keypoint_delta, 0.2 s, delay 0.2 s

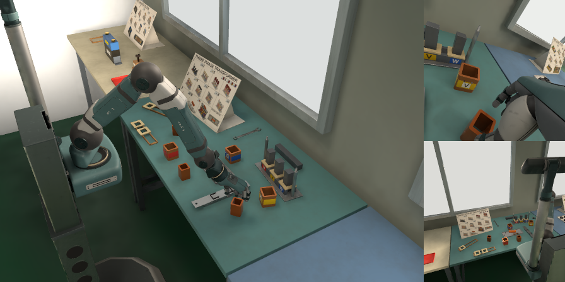R 94 1056 1082, 7 98 17, 94 0 -35, 37, tips 15 11 125, 15 82 125, 6 43 74. Base. Camera 1994, 0 59 81, 100 1 0

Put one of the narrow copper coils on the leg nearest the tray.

R499506498496500503504500499t500501500i500500500m500500500 B500500500
